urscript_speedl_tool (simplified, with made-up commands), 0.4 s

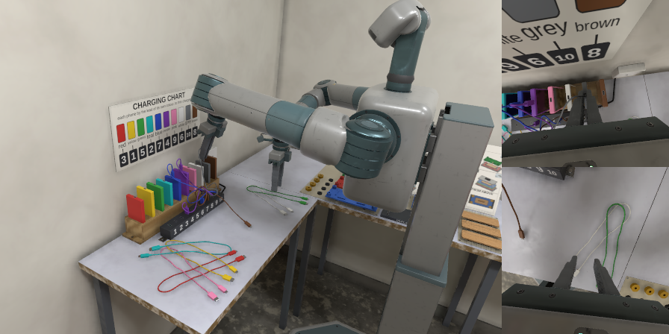R 144 644 1253, 0 100 -1, 40 1 91, 42. L -167 548 1304, -29 94 17, 50 0 87, 7. Base. Camera 733, 2 41 91, 100 -6 0

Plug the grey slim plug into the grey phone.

right: speedl(in_tool([0.000, 0.000, 0.000, 0.00, 0.00, 0.00]), a=5)
right: rq_move(172)
left: speedl(in_tool([-0.006, -0.001, 0.026, 0.01, 0.00, 0.00]), a=5)
left: rq_move(255)
set_base([0.000, 0.000, 0.000])
